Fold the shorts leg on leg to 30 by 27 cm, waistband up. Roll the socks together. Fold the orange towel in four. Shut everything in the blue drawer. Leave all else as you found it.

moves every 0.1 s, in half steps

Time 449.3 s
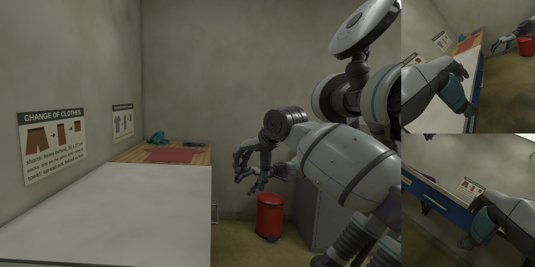C509 R568621547432571483431430482090t521503654i530613655m505614655e731577569 L546563429493598516540517410091t521498653i530387655m506387655e617558310

hold
L498500501500500500500
hold
hold
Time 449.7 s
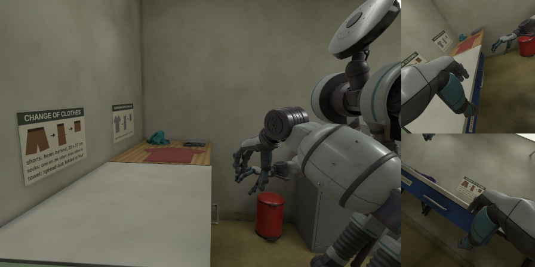C509 R569621547432571482431430482090t521503654i530613655m505614655e732576569 L546563429493598516541518410091t521498653i530387655m506387655e618558311

hold
hold
hold
hold
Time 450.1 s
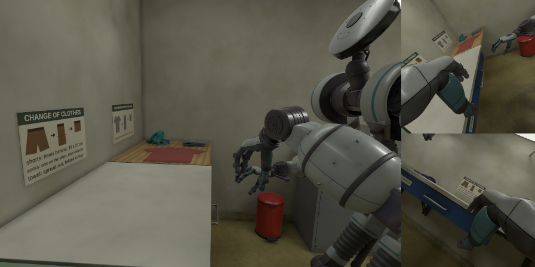C509 R569621547432571482431430482090t521503654i530613655m505614655e732576569 L546563429493598516541518410091t521498653i530387655m506387655e618558311

hold
hold
hold
hold
